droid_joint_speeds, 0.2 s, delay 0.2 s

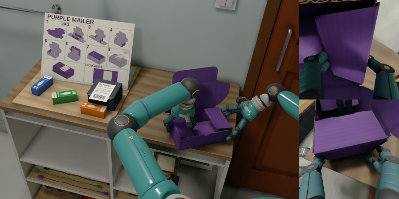R joints 107 47 -63 61 122 -70 24, 643 -14 31, -9 71 -70, 99 11 -1, 113, tips 0 -69 148, 12 74 146, -12 49 146. L joints 117 59 -72 87 86 -92 -25, 617 179 33, 13 7 -99, -19 98 5, 54, tips 0 36 146, 12 -35 147, -12 -34 147. Torso joints 303. Base. Camera -350 329 995, 76 -2 -64, 0 -100 4

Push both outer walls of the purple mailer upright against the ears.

[0.00, 0.00, 0.00, 0.00, 0.00, 0.00, 0.00, 0.01, 0.000, -0.094, -0.043, 0.000, 0.050, -0.012, 0.000, 0.000, 0.000, 0.00, 0.00, 0.00, 0.00, 0.00, 0.00, 0.00, 0.61, 0.000, 0.000, 0.000, 0.000, 0.000, 0.000, 0.000, 0.000, 0.000, 0.000, 0.000, 0.000, 0.00]
